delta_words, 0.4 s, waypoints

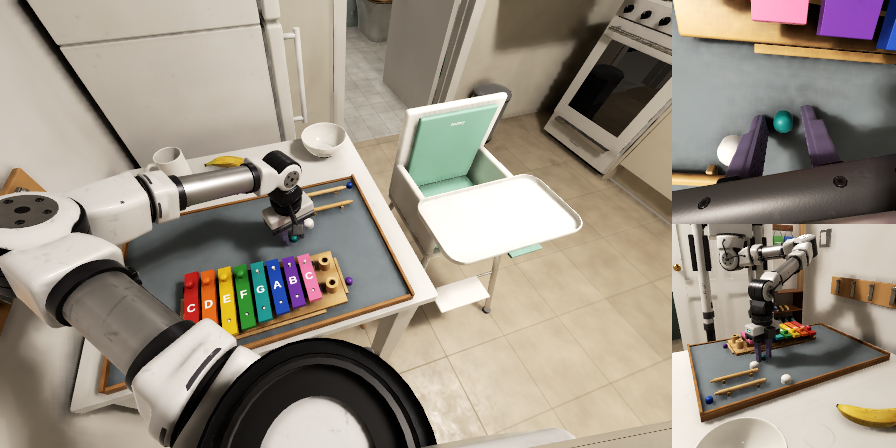R -110 612 438, 0 100 0, -82 0 -57, 33. Base. Camera 645, 0 79 62, 100 0 0

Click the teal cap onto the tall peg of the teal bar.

R up 1 tipaway 0 close 33 B500500500
